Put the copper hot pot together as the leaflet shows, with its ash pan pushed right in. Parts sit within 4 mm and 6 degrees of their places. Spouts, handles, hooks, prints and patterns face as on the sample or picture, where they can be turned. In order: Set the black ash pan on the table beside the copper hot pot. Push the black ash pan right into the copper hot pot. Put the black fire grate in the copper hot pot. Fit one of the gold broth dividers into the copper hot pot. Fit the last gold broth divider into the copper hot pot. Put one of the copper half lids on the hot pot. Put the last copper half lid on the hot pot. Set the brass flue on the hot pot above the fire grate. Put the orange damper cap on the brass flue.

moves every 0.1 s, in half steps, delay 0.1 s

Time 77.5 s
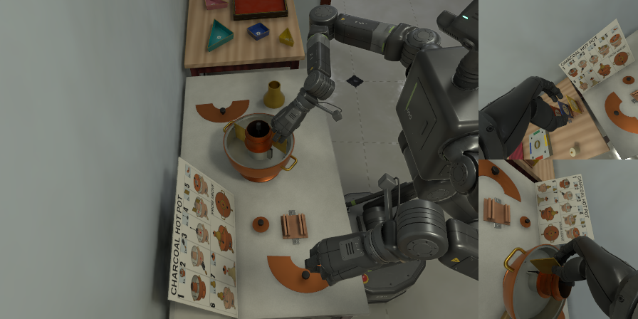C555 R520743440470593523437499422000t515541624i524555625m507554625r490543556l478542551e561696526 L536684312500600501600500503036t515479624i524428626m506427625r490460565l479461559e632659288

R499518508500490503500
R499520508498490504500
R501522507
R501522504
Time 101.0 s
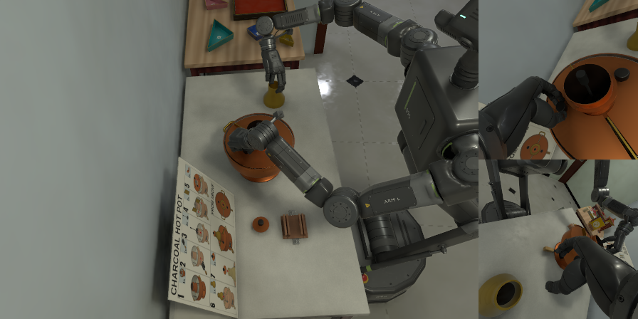C555 R520759520488598487541493409066t515506624i524587625m506588625r490540566l478539560e586698548 L490759441505600509577502436017t515470625i524439626m507439625r490457556l478458551e559731366

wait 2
Lt501489497i498508497m500504499
R502498499 Lt500500501i500501500m500501500
R502500503502502499500 L503496498t500501500i500499500m500499500
R503504510502506499500 Lt500501500i500498500m500498500
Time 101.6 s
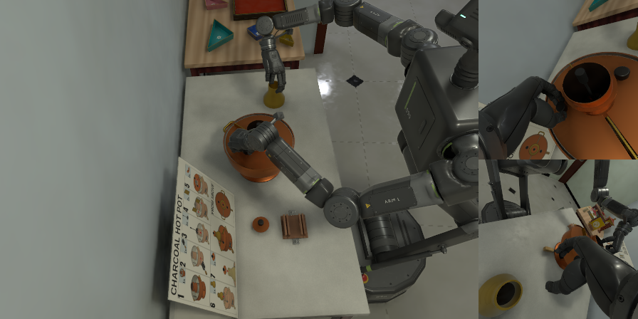C555 R520759520488598487541493409066t515506624i524587625m506588625r490540566l478539560e586698547 L490760441505600509577502436019t515472625i524438626m507438625r490457556l478458551e560731366

R503512520505512496500 Lt500501499i500498499m500497499
R504520530505518493500 L502496499t500502500i500498500m500497500
R505528542508524491500 L498488494t500506500i500492500m500493500r500500503l500502503
R506532549508530491500 L494476489t500504500i499493500r500501504
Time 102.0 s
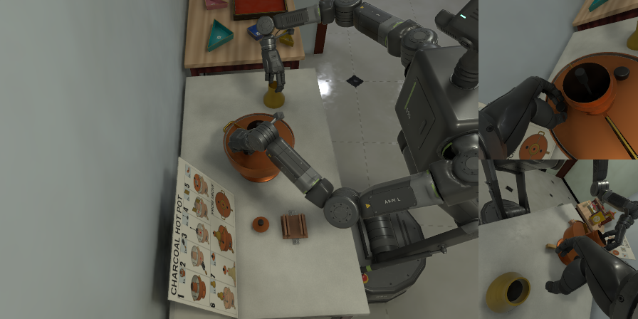C555 R520764527492599492529495405066t515506624i524587625m506588625r490540566l478539560e587699548 L490759441505600509577502436026t515475625i524434626m507434625r490457557l478458551e559731366

R504532550508530491500 L488458482i499496499r500502507l501502506
R503530546507526489500 L487446477m499499500l500500504
R503524536505522491500 L490448472r500500503l500500502
R504518528505518493500 L498456466r500500502l500500502
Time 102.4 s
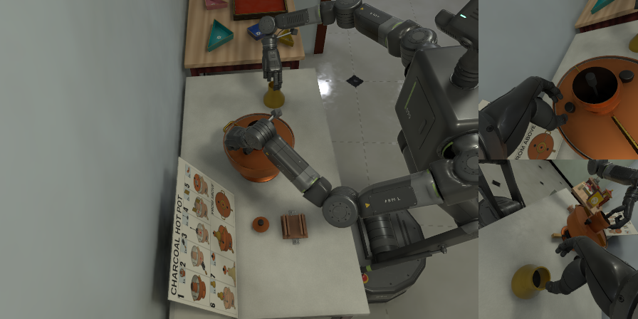C555 R521770536497600497512498401066t515506624i524587625m506588625r490540566l478539560e587701547 L488751437505600509577502436032t515477625i523430625m506430625r490459563l478460557e557727365

R502510519505512496500 L509458444r500500502e498488456
R502506512503506498500 L522458421
R502502503 L531460401r500500502l501500501
L536466395
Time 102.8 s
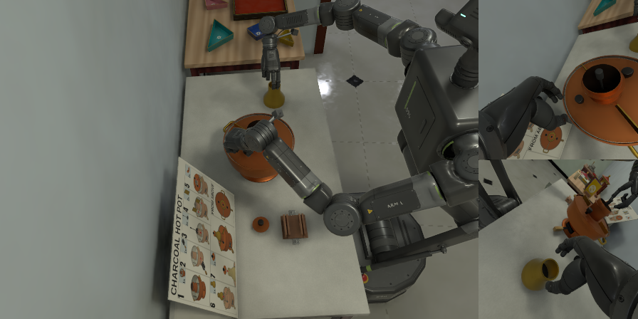C555 R521773540500600500504500400066t515506624i524587625m506588625r490540566l478539560e587702547 L490743425504600509577502436033t515477625i523430625m506430625r490459565l478460558e558726352

R503496498 L540468392
L541470391l500501501
L540472392
L540472392
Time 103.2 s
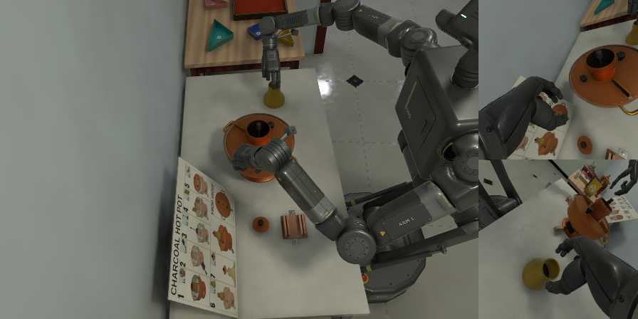C555 R521773540500600500504500400066t515506624i524587625m506588625r490540566l478539560e587702547 L497737403504600509577502436033t515477625i523430625m506430625r490459566l479461559e564728335

L540472389
L541472391
L541474394
L537476399
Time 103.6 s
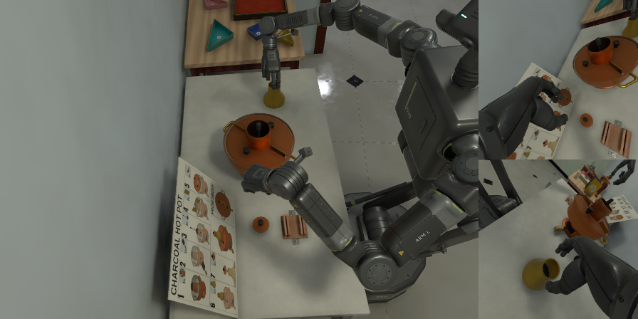C555 R521773540500600500505500400066t515506624i524587625m506588625r490540566l478539560e587702547 L505731381504600509577502436033t515477625i523430625m506430625r490459566l479461560e573727319

L533478413
L527482430
L517488454
L510492471
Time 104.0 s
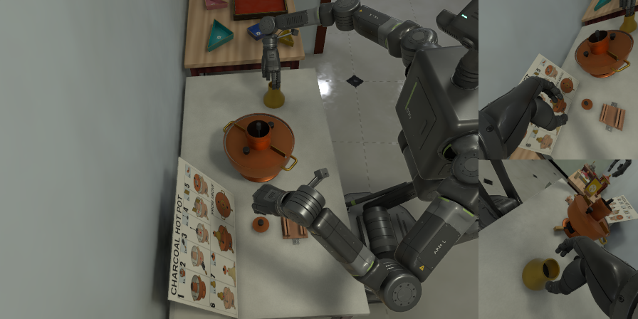C555 R521773540500600500505500400066t515506624i524587625m506588625r490540566l478539560e587702547 L511727363504600509577502436033t515477625i523430625m506430625r490459566l479461560e580725310

L507494487
hold
hold
hold
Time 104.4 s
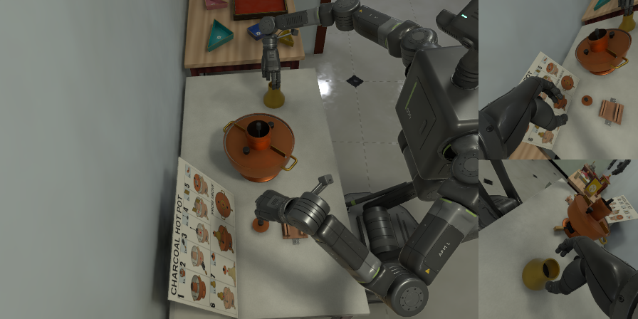C555 R521773540500600500505500400066t515506624i524587625m506588625r490540566l478539560e587702547 L512727362505600509577502436033t515477625i523430625m506430625r490459566l479461560e581724309

hold
hold
L503498498
hold
R503496498
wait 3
R503508500500502500500
R503520500
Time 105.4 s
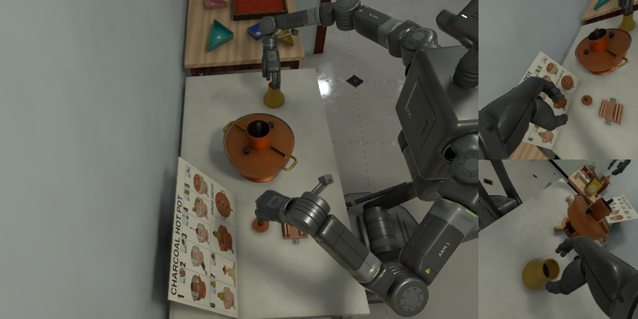C555 R521773540500600500504500400066t515506624i524587625m506588625r490540566l478539560e587702547 L512727362505600509577502436033t515477625i523430625m506430625r490459566l479461560e581724309

R502532499
R500534500t500503500i500497500m500497500
R502530499t500505500i500495500m500495500
R502520499501500502500t500505500i500495500m500495500
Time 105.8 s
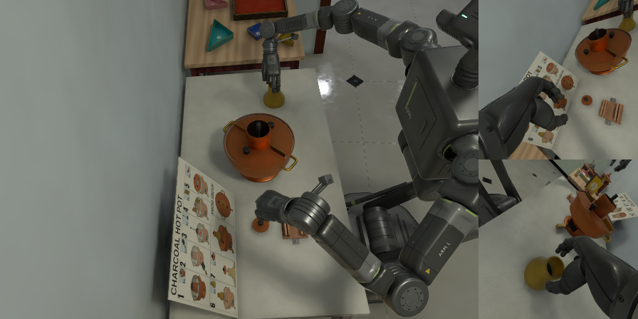C555 R521780540500600500504500400064t515507624i524586625m506586625r490540566l478539560e585706545 L512727362505600509577502436033t515477625i523430625m506430625r490459566l479461560e581724309

R502510499t500505500i500495500m500495500
Rt500504500i500495500m500495500
Rt500504500i500495500m500495500
Rt500504500i500495500m500495500
